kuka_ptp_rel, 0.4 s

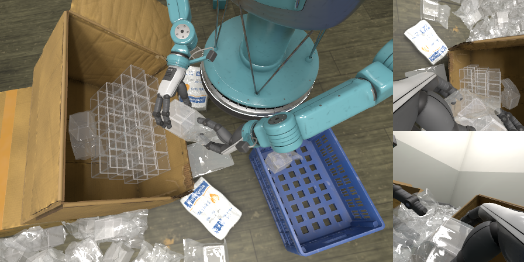R joints 4 20 -41 101 97 24 -61, 441 -57 417, 43 45 -78, 89 -10 44, 84, tips 16 -9 124, 21 88 125, 3 92 125. L joints 16 20 -28 100 51 -50 94, 438 25 426, 3 -99 -16, -31 -16 94, 56, tips 15 -14 125, 21 -84 128, 4 -86 125. Torso joints 20. Camera 626 168 1030, -27 -24 -93, -57 82 -4

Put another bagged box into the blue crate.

R: GRIP(96.0)
R: SET_thumb({thumb_x -0.4, thumb_y -6.9, thumb_z -2.4})
R: SET_index({index_x 0.1, index_y 20.8, index_z -3.1})
R: SET_middle({middle_x 0.7, middle_y 17.6, middle_z -1.2})
L: GRIP(35.7)
L: SET_thumb({thumb_x 0.2, thumb_y -2.0, thumb_z -1.0})
L: SET_index({index_x 0.4, index_y 1.7, index_z -0.6})
L: SET_middle({middle_x -0.3, middle_y 2.6, middle_z 0.7})
